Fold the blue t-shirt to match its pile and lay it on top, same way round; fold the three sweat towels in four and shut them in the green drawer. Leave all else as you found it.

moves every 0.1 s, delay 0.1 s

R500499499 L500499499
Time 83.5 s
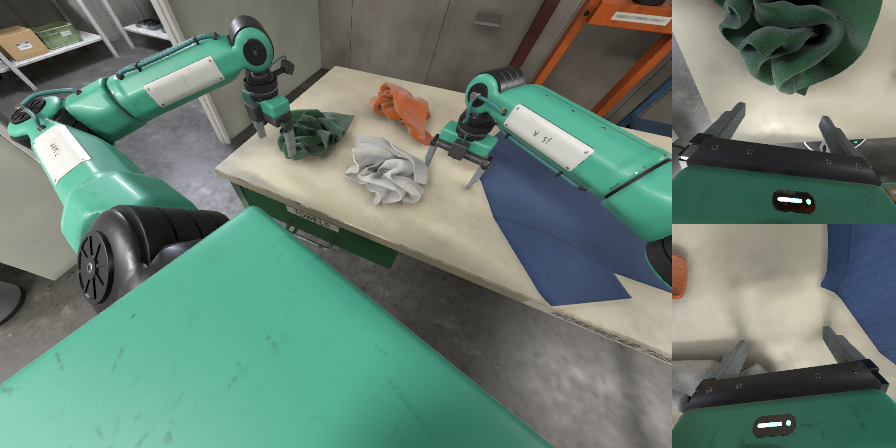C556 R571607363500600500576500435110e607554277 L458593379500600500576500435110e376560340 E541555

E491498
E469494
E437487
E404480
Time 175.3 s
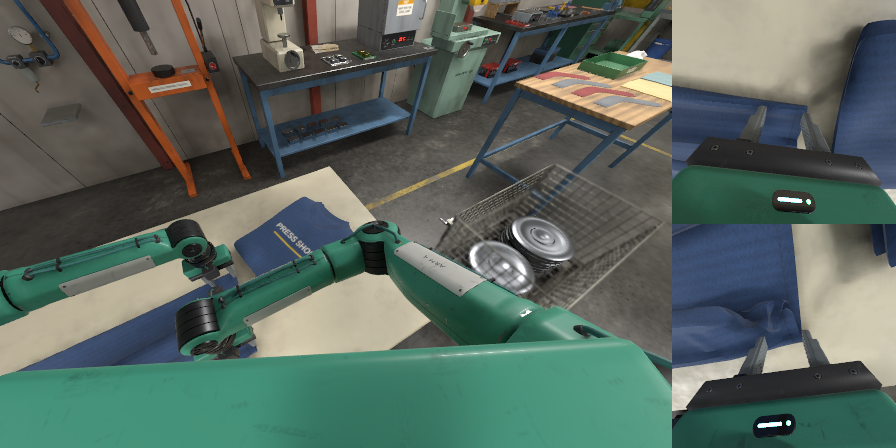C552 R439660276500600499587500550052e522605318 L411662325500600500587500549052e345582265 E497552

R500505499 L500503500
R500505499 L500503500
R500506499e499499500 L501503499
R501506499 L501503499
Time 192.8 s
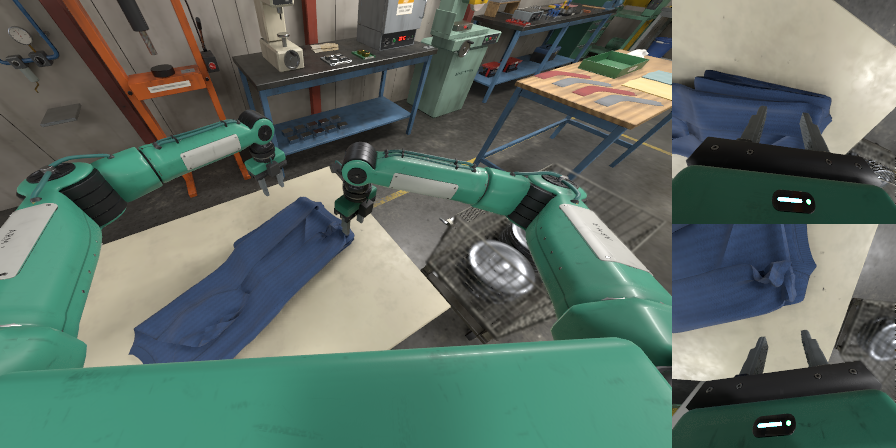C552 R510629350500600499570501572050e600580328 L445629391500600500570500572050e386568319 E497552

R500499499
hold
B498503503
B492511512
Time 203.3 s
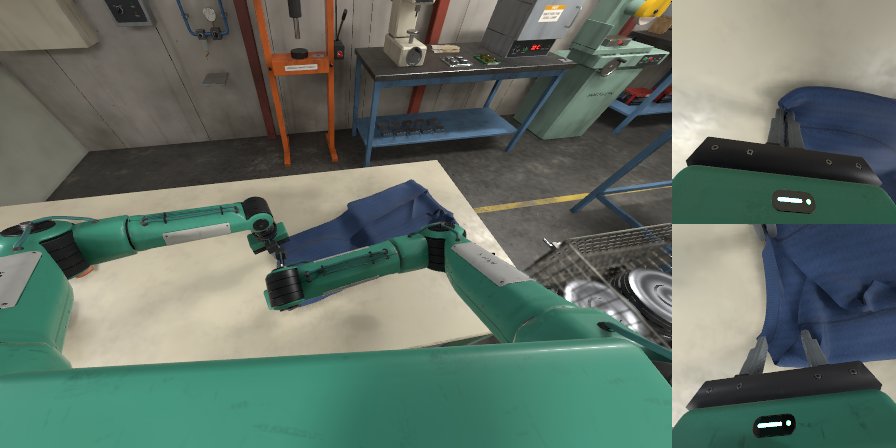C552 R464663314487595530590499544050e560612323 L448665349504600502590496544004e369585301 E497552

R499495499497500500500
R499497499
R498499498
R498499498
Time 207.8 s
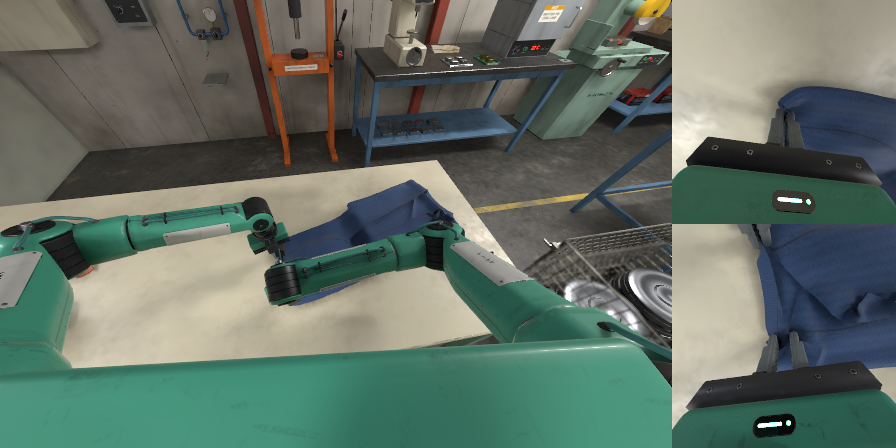C552 R465665318491594532589493544016e559611324 L448665349504600502590496544004e369585302 E497552

R503502500500500500497
hold
R502502500500501500497
hold
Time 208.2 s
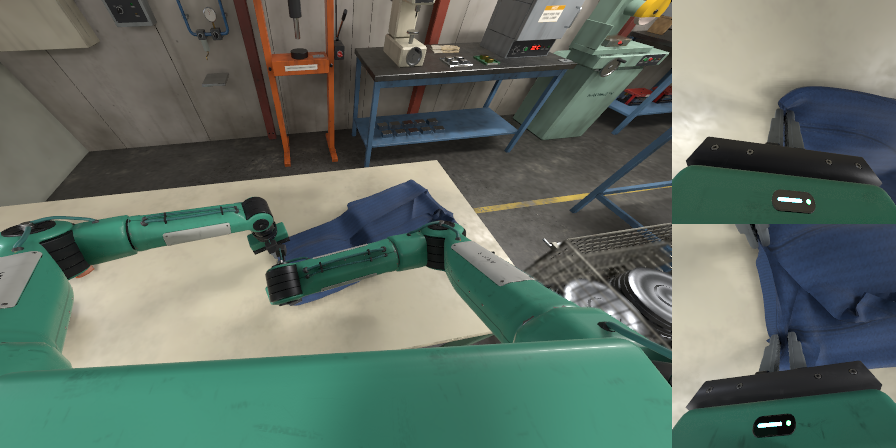C552 R465665318491594532589493544011e560611324 L448665349504600502590496544004e369585302 E497552

R501502500500500499497
hold
R502502500499500500497
hold
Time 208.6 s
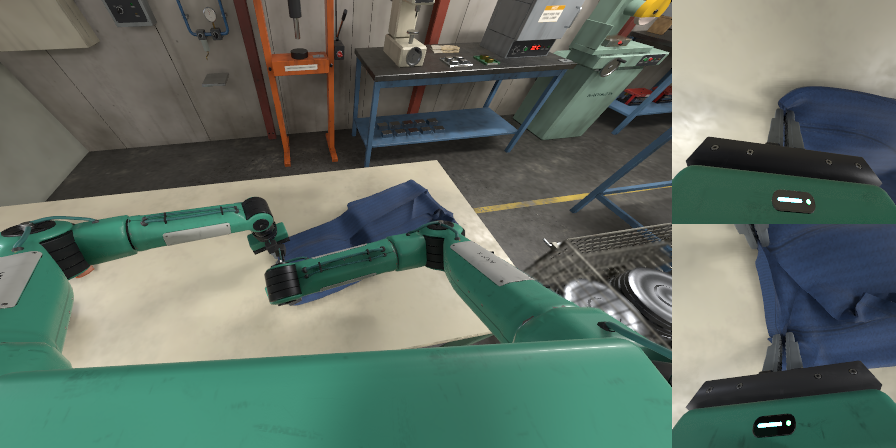C552 R465665318492594532589493544002e560611324 L448665349504600502590496544004e369585302 E497552

R502502499500500500500
R501502499
R501502499500500500497
hold
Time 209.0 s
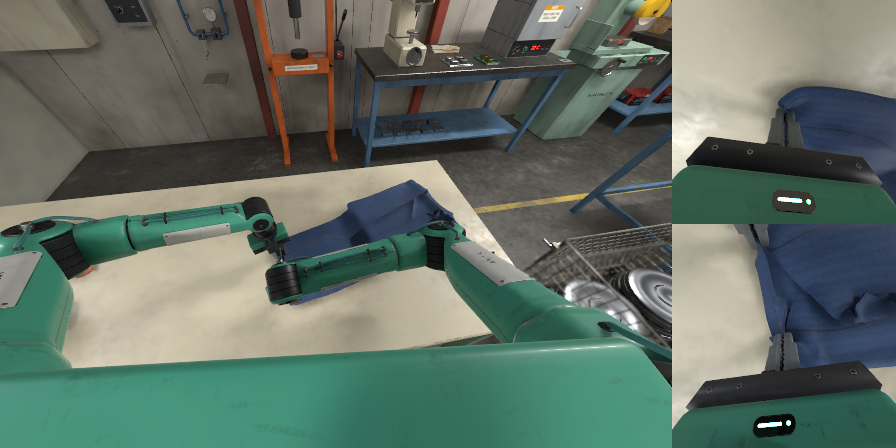C552 R465665318491594532589493544002e560611324 L448665349504600502590496544004e369585302 E497552

hold
R501502499500500500504
R502501500500500500492 L501501499500500500492
R504495501499500501500e504495503 L504495501499500501500
R505488502e508492505 L507488503
R506484502499500502500e509492504 L509484504500500501500
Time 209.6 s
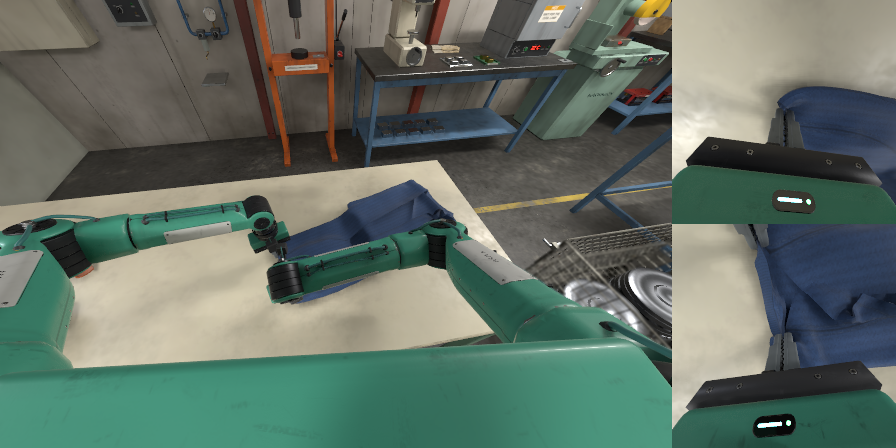C552 R466664318491594532589494544002e561610324 L449663349503600501590497544003e370585302 E497552

R506483501499500503500 L508483503500500502500
R506483501 L508483502
R506483502499500502500 L509483503499500501500
R505483503499500502500 L508484503499500501500
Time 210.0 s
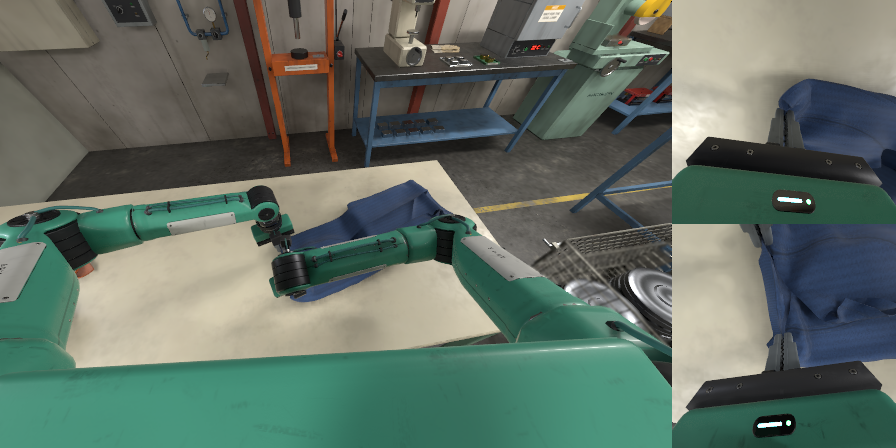C552 R468657319488595530590497544002e565607325 L452656351501600501590499544003e372583305 E497552

R505485502499500502500 L507486503
R503491500 L504491502500500501500
hold
hold
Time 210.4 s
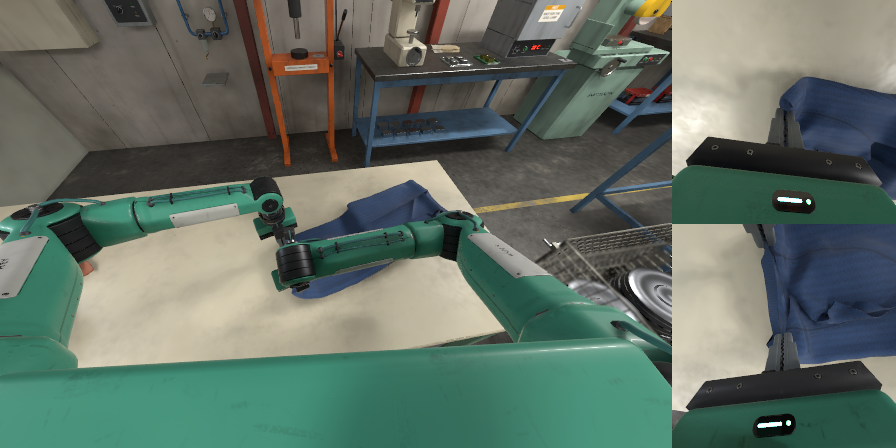C552 R470652320486595529590500544002e567605326 L454652352500600500590500544003e374581308 E497552

L501500499
hold
hold
R501500499 L501500499
hold
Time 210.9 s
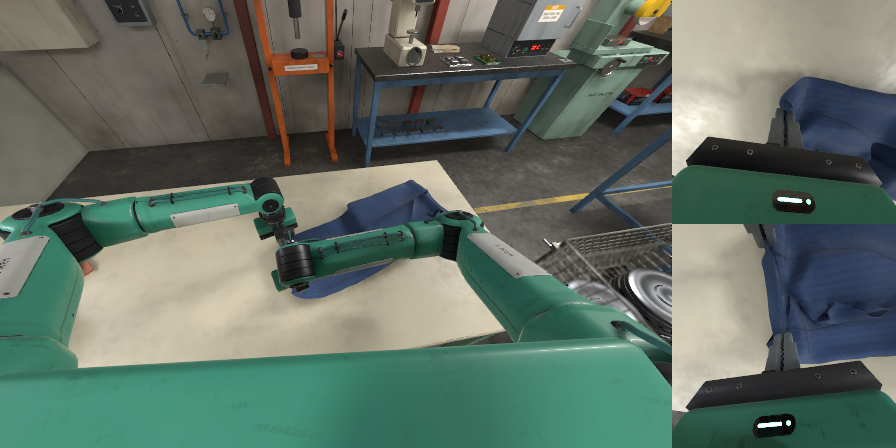C552 R470652320486595529590500544002e567605326 L454652352500600500590500544003e374581308 E497552

hold
R502498500 L502497500e502497503
R508489503 L508489503e506493507
R515480506 L515480506
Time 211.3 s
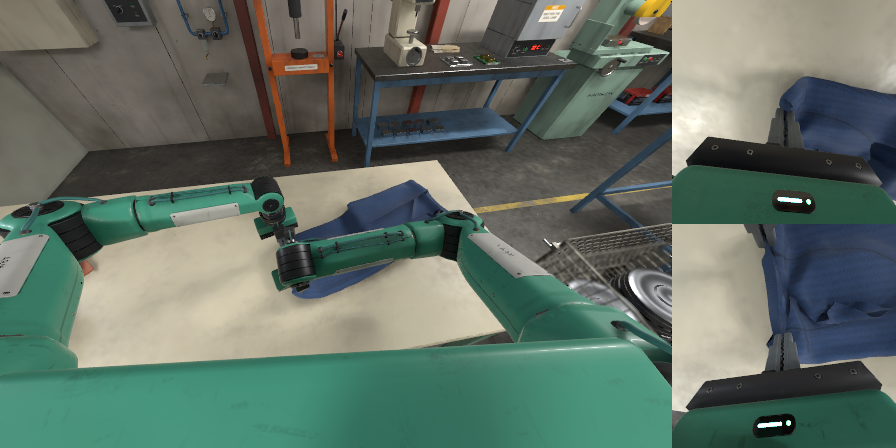C552 R470651320486595529590500544002e568605326 L455651352500600500590500544003e375580308 E497552

R518476508 L518476508
R518476508e517485506 L518476508
R517476508e517484506 L517476508
R516476508e517485504 L517476508
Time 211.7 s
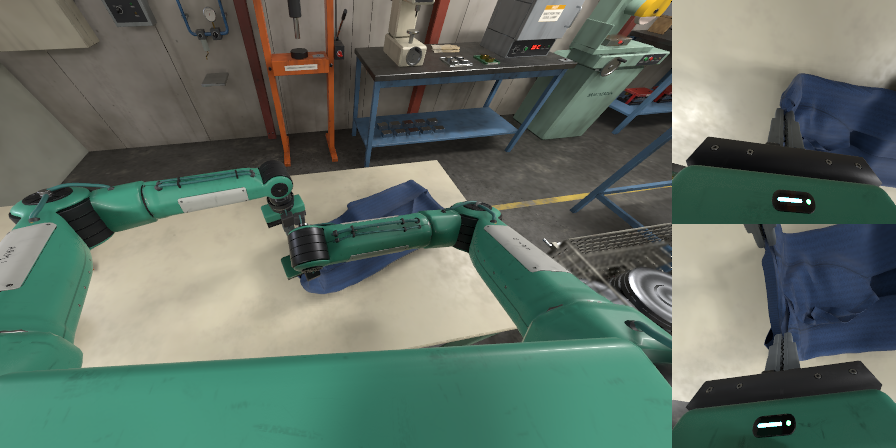C552 R477641324486595529590500544002e574600328 L462641356500600500590500544003e379576313 E497552

R516476508 L517476508
R517476508 L517476508
R517476508 L517476508
R517476508 L517475509
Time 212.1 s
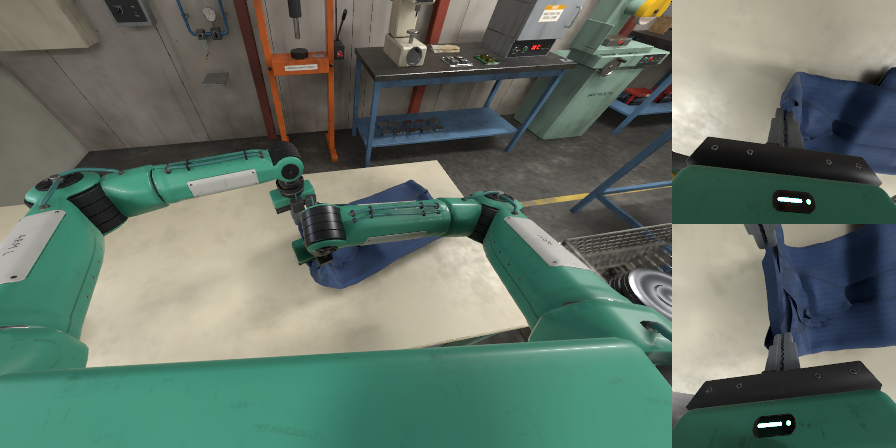C552 R485631328486595529590500544002e581593330 L469631360500600500590500544003e385572318 E497552

R517476508 L517476508
R517477508 L516476508e516487510
R517476507 L517476508e518488510
R516476507 L517477508e518490509
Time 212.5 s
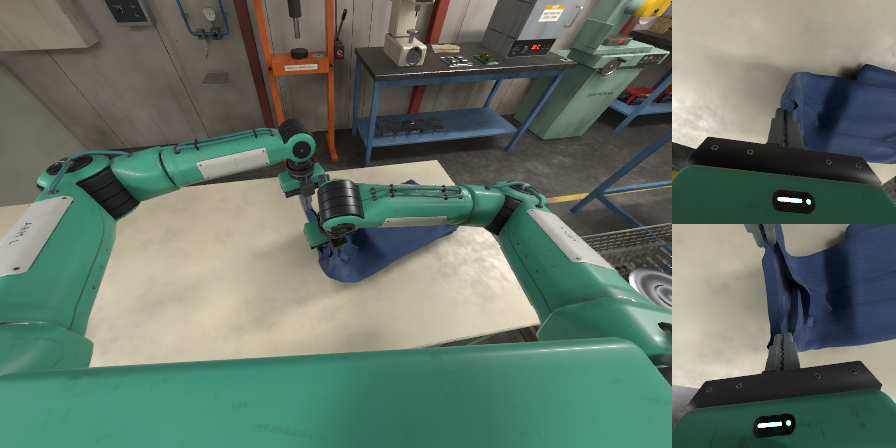C552 R493619333486595529590500544002e591586330 L478619364499600500590500544003e394566323 E497552

R517478509500500501500 L517478509e519489509
R518479510 L518478510e520487509
R518478510499500501500 L519478510500500501500e523489509
R518479510 L518479510e525490509
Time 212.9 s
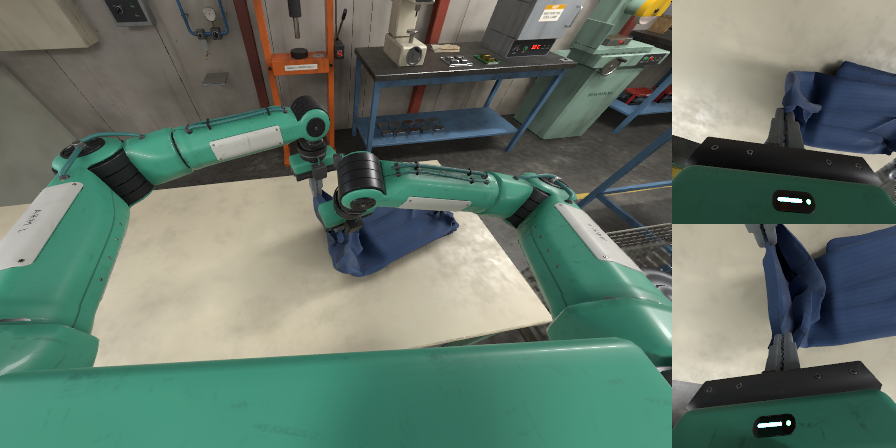C552 R500611337485595529590501545002e597581329 L484611369499600500590501544003e400561326 E497552

R519480511500501501500 L518480511500500501500
R519480511500501501500 L518480511
R518479510500500501500 L519479510500500501500
R518479510499500501500 L518479510499500501500
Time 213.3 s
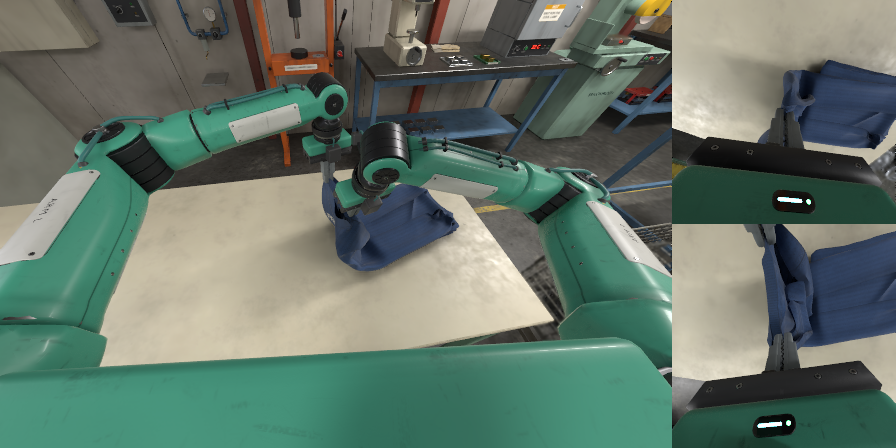C552 R508602342484595528590503544002e605576327 L492602374498600499590502544003e410557330 E497552

R518479510499500501500 L518479511
R518480510500500501500 L518480511500500501500
R518480511500500501500e516488492 L518480510
R519480511500500501500 L519481511500500501500
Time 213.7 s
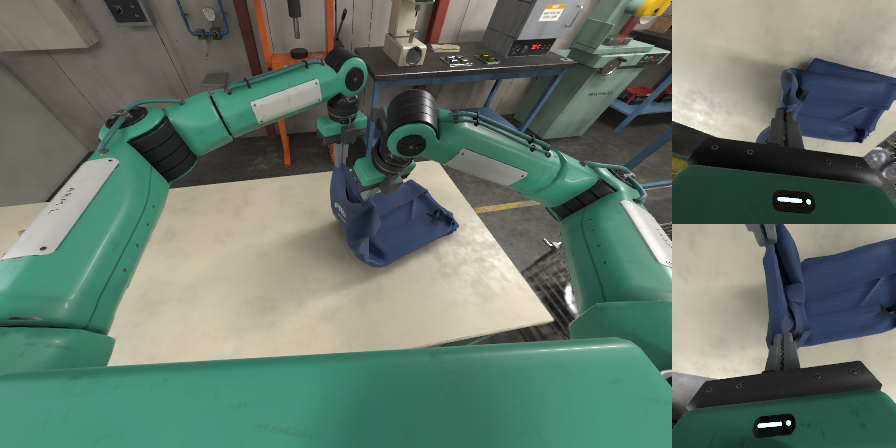C552 R516593347482595527590504544002e612572323 L501593379496600498590504544003e422552332 E497552

R519483512499500502500 L519484512500500502500
R520487514499500503500 L520487514499500503500
R522489514499500503500 L521489514499500503500
R521490513499500502500 L520490513500500503500
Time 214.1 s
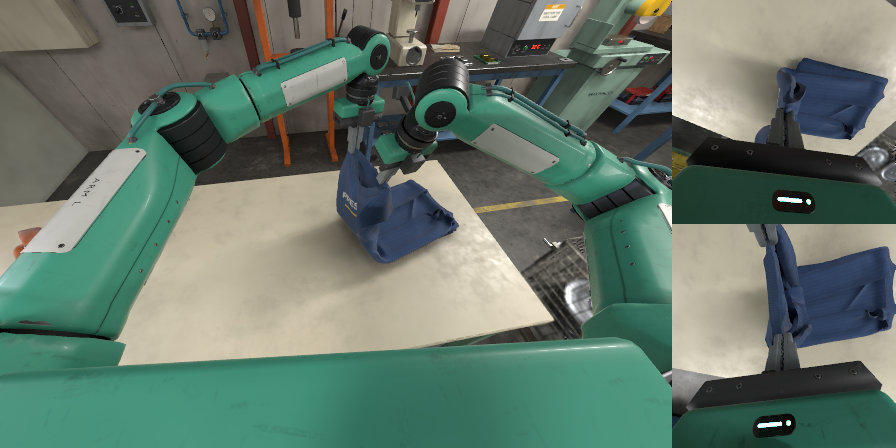C552 R525587354479594526589508544002e620568319 L510587385493600496589508544003e437547332 E497552

R511493507 L511493507
R502497502500500501500
R497498499 L496499499
hold
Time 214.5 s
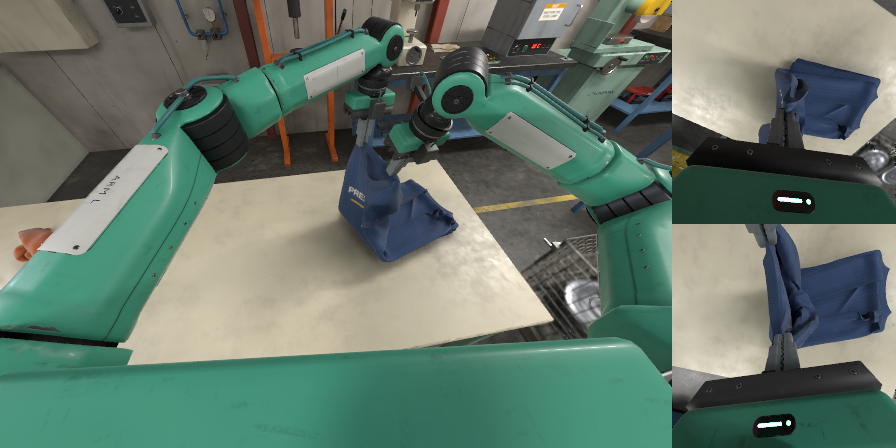C552 R530585357477594525589511544002e623567316 L514585388491599496589510544003e447544331 E497552

L500499498499500500500
hold
R499499498
hold
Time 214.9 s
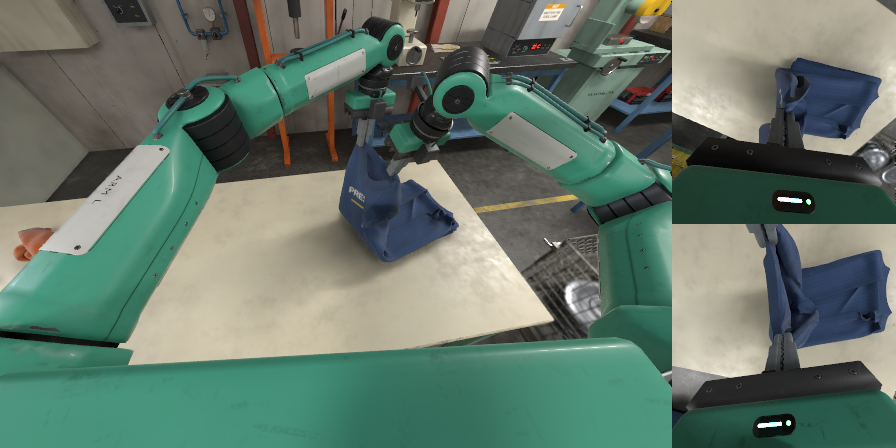C552 R530585357477594525589511544002e624567315 L514585388491599495589510544003e448544331 E497552

hold
hold
hold
hold
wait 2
